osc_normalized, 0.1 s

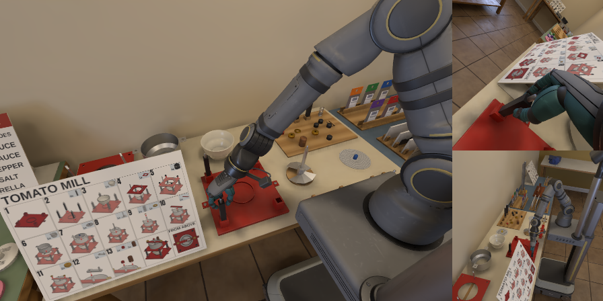R 264 362 898, -2 -1 -100, 0 100 -1, 12, tips 13 22 105, 13 55 106, 6 38 53. Base. Camera -64 422 1409, 71 -18 -68, -31 -95 -6

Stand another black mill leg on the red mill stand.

[0.006, -0.006, 0.025, 0.000, 0.000, 0.000, 0.62, 0.000, 0.034, -0.006, 0.000, -0.020, 0.000, -0.006, 0.004, 0.011, 0.000, 0.000, 0.000]
